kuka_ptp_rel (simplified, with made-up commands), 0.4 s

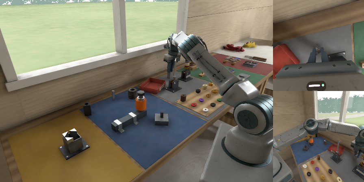R joints 27 64 -48 49 -132 -74 -38, 578 -492 914, 13 -5 -99, -42 -91 -1, 15. Torso joints 471. Base. Camera 127 644 1381, 48 -74 -46, -84 -53 -2

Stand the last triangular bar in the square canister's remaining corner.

PTP_REL {A1 -2.98, A2 -4.08, A3 -1.32, A4 3.56, A5 -1.17, A6 -1.29, A7 0.31}
GRIP(0.2)
